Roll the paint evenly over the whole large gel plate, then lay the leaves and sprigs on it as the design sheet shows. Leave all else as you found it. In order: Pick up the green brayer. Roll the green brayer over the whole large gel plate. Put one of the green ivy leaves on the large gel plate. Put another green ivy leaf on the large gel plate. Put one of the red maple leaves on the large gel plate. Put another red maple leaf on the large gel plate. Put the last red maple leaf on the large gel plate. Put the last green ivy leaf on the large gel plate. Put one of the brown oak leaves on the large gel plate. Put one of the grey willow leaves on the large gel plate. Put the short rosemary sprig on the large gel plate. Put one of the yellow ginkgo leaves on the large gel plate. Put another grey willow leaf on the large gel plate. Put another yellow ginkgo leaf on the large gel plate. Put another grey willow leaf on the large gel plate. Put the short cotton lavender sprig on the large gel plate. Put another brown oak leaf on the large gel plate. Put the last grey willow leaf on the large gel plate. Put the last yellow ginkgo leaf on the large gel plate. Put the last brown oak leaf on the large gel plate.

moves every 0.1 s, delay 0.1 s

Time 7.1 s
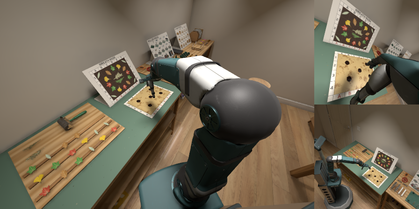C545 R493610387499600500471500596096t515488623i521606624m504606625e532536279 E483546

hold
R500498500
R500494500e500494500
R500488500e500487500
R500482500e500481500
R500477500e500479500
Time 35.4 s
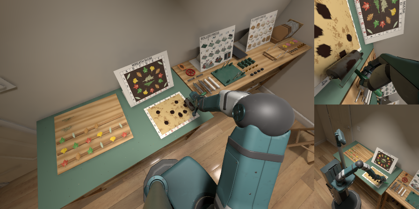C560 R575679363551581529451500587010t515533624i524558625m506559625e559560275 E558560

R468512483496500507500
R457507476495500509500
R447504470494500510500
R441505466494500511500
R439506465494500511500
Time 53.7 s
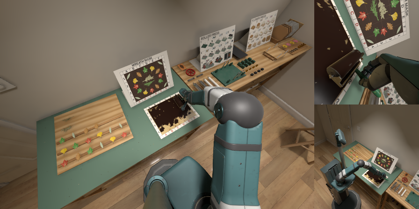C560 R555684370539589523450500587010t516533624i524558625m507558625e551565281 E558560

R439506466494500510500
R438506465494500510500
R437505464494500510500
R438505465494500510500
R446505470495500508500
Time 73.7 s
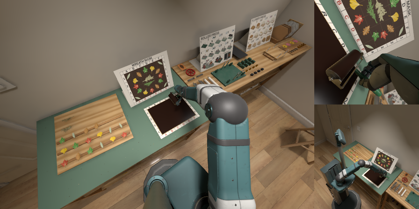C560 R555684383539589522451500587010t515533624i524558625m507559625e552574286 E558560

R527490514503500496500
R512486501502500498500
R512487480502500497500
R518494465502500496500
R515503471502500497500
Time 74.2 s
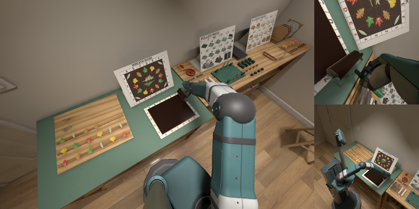C560 R568679383545585526450500587010t516533624i524558625m507558625e556569283 E558560

R504511485
R485512487498500503500
R465507479495500506500
R447504469494500509500
R435505463493500511500
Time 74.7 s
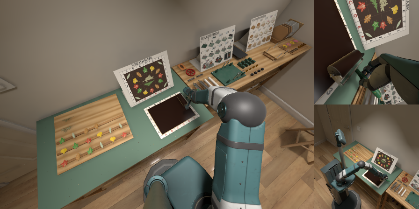C560 R563683373543587524450500587010t516533624i524558625m507558625e554567281 E558560

R430507460493500512500
R429507459493500512500
R428506459493500512500
R428506460493500511500
R437506465494500510500
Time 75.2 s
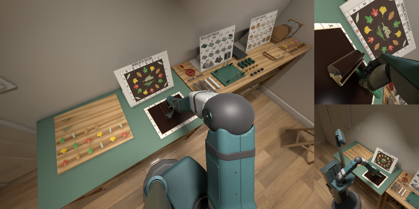C560 R528687353525596514451500587010t516533624i524558626m507558625e539561276 E558560

R451504472496500508500i499490496m499489495
R471496484
R487489493
R496490498499500500500
R498495500
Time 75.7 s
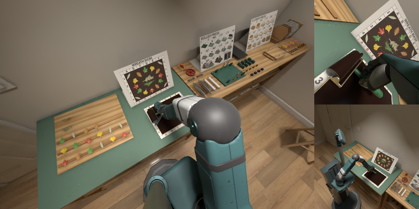C560 R507686341514599508450500587010t516533624i525558625m507558625e531557271 E558560

hold
hold
R511498478501500500500
R521499460
R517504466
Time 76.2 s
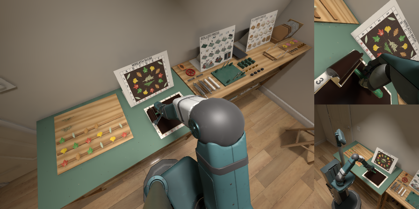C560 R510685336515599508451500587010t516533624i525558625m507558625e532554267 E558560

R510511487500500499500
R520509508501500497500
R537500521503500494500
R555493531506500491500
R566493537507500489500
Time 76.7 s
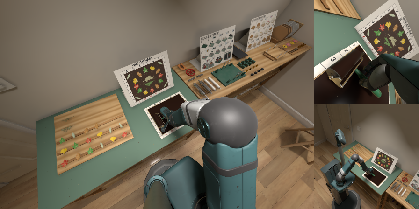C560 R523687336521597512451500587010t516533624i525558625m507558625e538555271 E558560

R570493541507500488500
R572492541507500487500
R573492540508500486500
R571493538508500487500
R561494533507500488500
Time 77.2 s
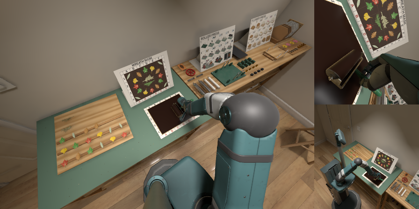C560 R556684355540589522451500587010t516533624i525557625m507558626e551559275 E558560

R547494525506500491500
R527490513504500494500
R513486500
R514487476503500496500
R520492457504500493500
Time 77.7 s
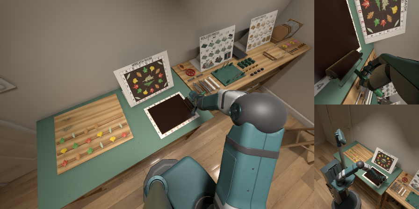C560 R577678364552580529451500587010t516533624i525558625m507558626e560560275 E558560

R516502463503500494500
R504510481501500498500
R485512486497500504500
R466508479495500508500
R449505469493500512500
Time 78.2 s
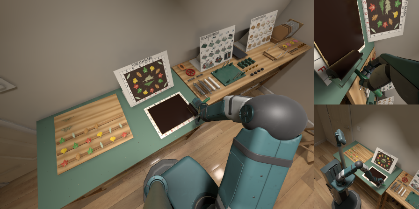C560 R577681349554579530451500587010t516533624i525558625m507558626e559557272 E558560

R438506464492500514500
R433507462491500515500
R430507461491500515500
R429508460491500515500t502522492m498488494
R430508461492500514500
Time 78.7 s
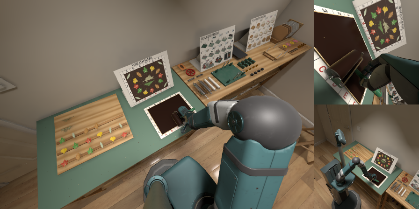C560 R548684332535592520451500587010t516533624i525558625m507558626e548552268 E558560

R438507466493500512500
R451504473495500509500
R470496484497500506500
R485490496
R488491511499500501500i497490496m501490495
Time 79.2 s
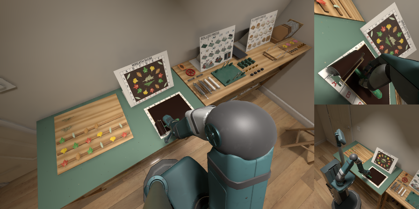C560 R521687317518598510451500587010t516533624i525558625m505558625e536550264 E558560

R485497521499500501500
R488506517
R497511509
R517506512502500497500
R536499521504500494500t501522492i498489496m499489495
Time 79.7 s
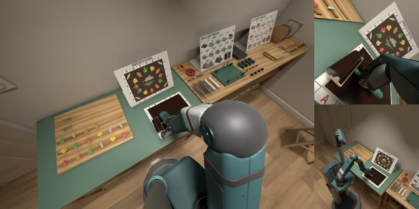C560 R517687324516598509451500587010t516533624i524558625m507558625e534552266 E558560

R553494531506500490500
R565492537508500488500
R571492540508500487500
R572492540508500486500
R572492540508500486500
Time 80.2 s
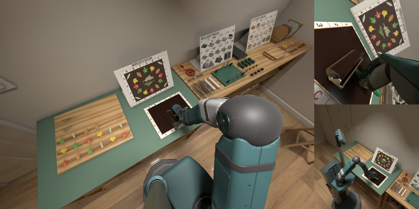C560 R544685340533593519451500587010t516533624i525557625m507558625e546555271 E558560

R570492538508500486500
R561494532508500487500
R547494524506500490500
R527490513504500494500
R511486504
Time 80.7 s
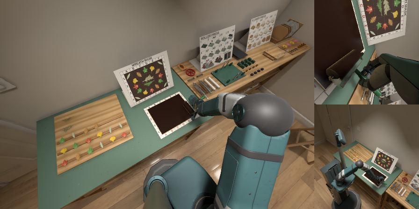C560 R576681358552580529451500587010t516533624i525557625m507558625e559560276 E558560

R503489500
hold
hold
R500499500
hold
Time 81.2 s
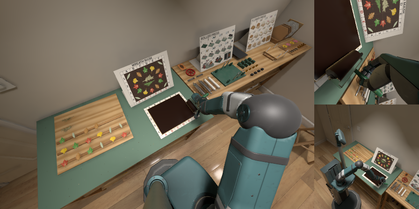C560 R579678359554578531451500587010t516533624i525558625m507558625e560559274 E558560

hold
R499491500
R497479501500500501500
R483475507499503507500
R465480516497506515500
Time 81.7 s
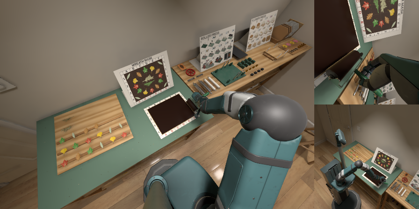C560 R579674359554579531451500587010t516533624i525558625m507558625e559556272 E558560

R452490522495508519500
R448500524495509520500
R454506520496509518500
R464507515496507513500
R477505509498504508500
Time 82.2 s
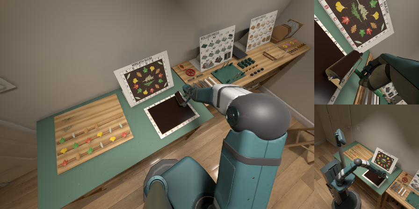C560 R557671369531593519465493593010t516533624i525558625m507558625e552557274 E558560

hold
hold
hold
B499500500
R499499500 B491500499
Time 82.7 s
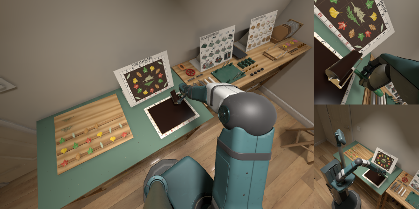C560 R551672372525596516469492595010t516533624i525558625m507558625e550560276 E558560

B478500498
B464500496
B453500495
B444500493
B438501492
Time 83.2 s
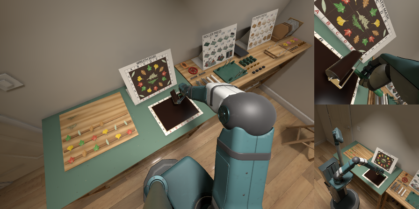C560 R551672372525596516468492595010t516533624i525558625m507558625e550560276 E558560

B436501492
B437500493
B441500494
B449500493
B459500494
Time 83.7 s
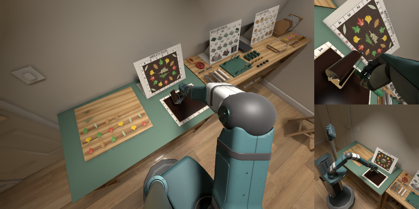C560 R551672372525595516468492595010t516533624i525558625m507558625e550559276 E558560

B472500497
B486500498
B497500505
B502500518
B503500535
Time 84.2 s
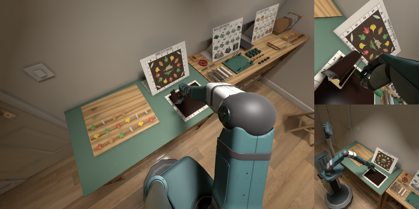C560 R551672372525595516469492595010t516533624i525558625m507558625e550559276 E558560

R496499499 B504500550
B504500561
B505500568
R499499500 B506501572
B506500571
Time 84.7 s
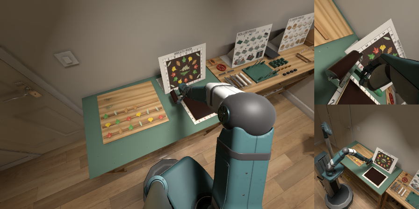C560 R550672372525596516468492595010t516533624i525558625m507558625e548560276 E558560

B505500566
Rt503522492i497489496m498488494 B504500557
R500499499 B503500545
B502500530
R501499500 B501500514
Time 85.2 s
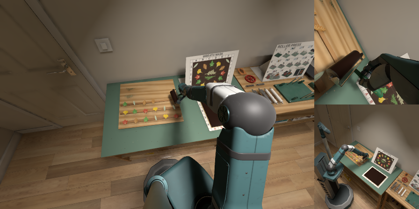C560 R551672372525596516468492595010t516533624i524558625m506558625e550560276 E558560

R501499500
hold
Rt501522492m500490496
R499499499
hold
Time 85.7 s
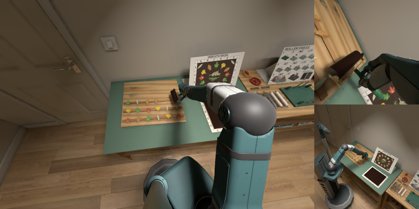C560 R551672372525596516469492595010t517533624i524558625m505558625e550560276 E558560

hold
hold
R491500508499501503500
R482500517498502505500
R470502528497504508500
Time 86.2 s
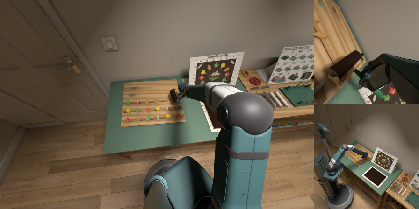C560 R548672374523596515470492595010t516533624i524558625m506558625e549560277 E558560

R461503536496506511500
R456505540495507512500
R454507541495507512500
R455509540495508511500
R457510538495508510500
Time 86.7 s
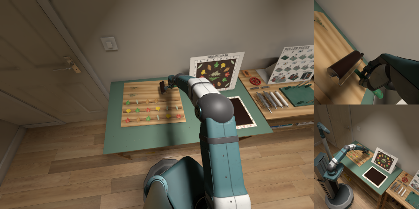C560 R528676393505600505482496598010t516533624i524558625m506558625e542575287 E558560

R465509531496507508500
R475507522498505506500t500522492
R486503511500503504500
hold
hold
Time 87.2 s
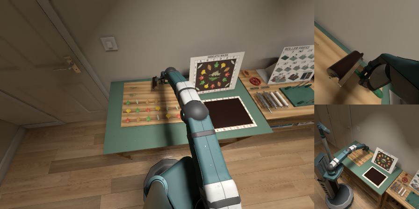C560 R514679405495600499492501600010t516533624i524558625m506558625e536598294 E558560

R499499500
hold
hold
R499506499500498499500
R499515499501496498500
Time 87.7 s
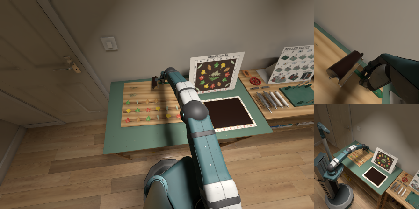C560 R514680405495600500491500600010t516533624i524558625m506558625e536598294 E558560

R498522499501495497500
R498523499500495497500
R498517499500497498500
R499511500
R499507500
